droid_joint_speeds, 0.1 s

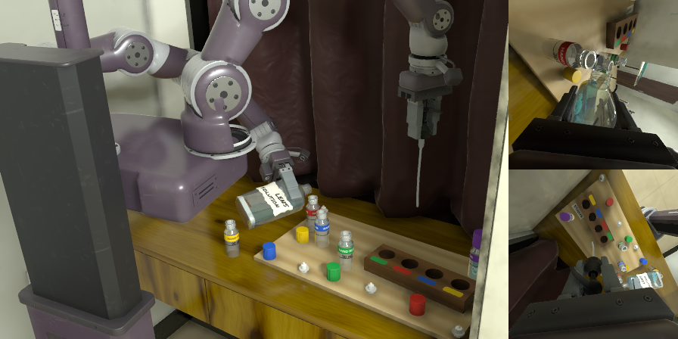R joints 45 31 7 98 0 44 -99, 359 -483 340, -1 1 -100, -81 58 1, 30. L joints -28 86 17 40 -122 -71 -53, 372 -181 111, -56 -61 -56, -39 -41 83, 56. Torso joints 832. Base. Camera -734 -704 770, 79 44 -42, 46 -88 -6

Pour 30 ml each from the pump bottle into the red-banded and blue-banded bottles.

[0.00, 0.00, 0.00, 0.00, 0.00, 0.00, 0.00, 0.75, 0.00, 0.00, 0.00, 0.00, 0.00, 0.00, 0.00, 0.51, 0.000, 0.000, 0.000, 0.00]
